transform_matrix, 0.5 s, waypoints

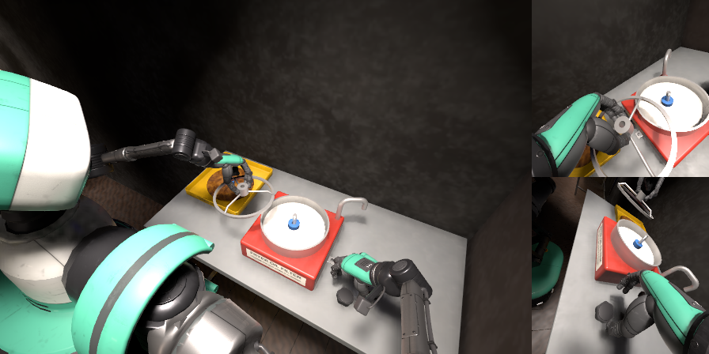R 347 -428 89, 0 0 -100, 49 87 0, 63, tips 15 8 125, 24 86 126, 7 86 126, -10 41 66, -21 39 60. L 430 -54 206, -9 -32 -94, -97 24 1, 24, tips 16 -29 124, 24 -69 126, 5 -67 125, -10 -43 56, -22 -42 51. Base. Camera -40 -416 804, 63 37 -69, 48 -87 -2
right matrix: -0.872 0.490 0.003 0.347 0.490 0.872 0.004 -0.428 -0.001 0.005 -1.000 0.089; gripper: 0.063; thumb: 0.015 0.008 0.125; index: 0.024 0.086 0.126; middle: 0.007 0.086 0.126; ring: -0.010 0.041 0.066; little: -0.021 0.039 0.060
left matrix: -0.226 -0.970 -0.087 0.430 -0.917 0.242 -0.318 -0.054 0.329 0.008 -0.944 0.206; gripper: 0.024; thumb: 0.016 -0.029 0.124; index: 0.024 -0.069 0.126; middle: 0.005 -0.067 0.125; ring: -0.010 -0.043 0.056; little: -0.022 -0.042 0.051
base: 0.000 0.000 0.000

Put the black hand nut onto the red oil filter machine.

right matrix: -0.871 0.490 0.004 0.344 0.490 0.871 -0.001 -0.431 -0.004 0.001 -1.000 0.082; gripper: 0.064; index: 0.024 0.087 0.126; little: -0.021 0.039 0.059
left matrix: -0.187 -0.980 -0.064 0.447 -0.924 0.198 -0.328 -0.219 0.334 -0.002 -0.943 0.201; gripper: 0.009; thumb: 0.019 -0.054 0.115; index: 0.022 -0.054 0.121; middle: 0.005 -0.056 0.121; ring: -0.011 -0.043 0.056; little: -0.021 -0.042 0.051
